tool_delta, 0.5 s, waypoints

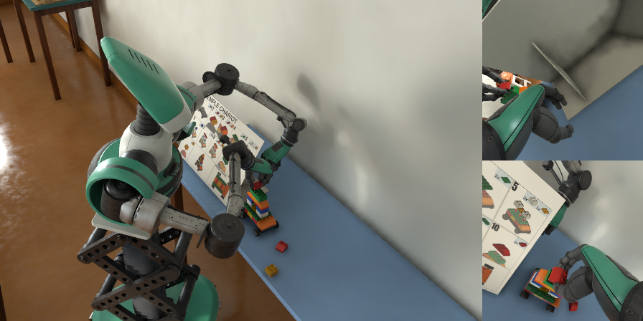R 86 1116 1257, 0 100 -1, 86 0 52, 26, tips 15 25 124, 24 65 126, 6 66 125, -10 44 56, -22 42 50. L 143 1202 1436, -1 100 1, 88 0 48, 41, tips 15 -19 124, 24 -75 125, 6 -75 125, -10 -40 66, -21 -39 60. Base. Camera 1285, 2 63 78, 100 -3 0

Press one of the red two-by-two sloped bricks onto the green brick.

R500500502500500500485t503528490i498482494m500488495r500499500l501499501 L500500500500500500499t500500500i500500500m500500500r500500499l500500500 B500500500
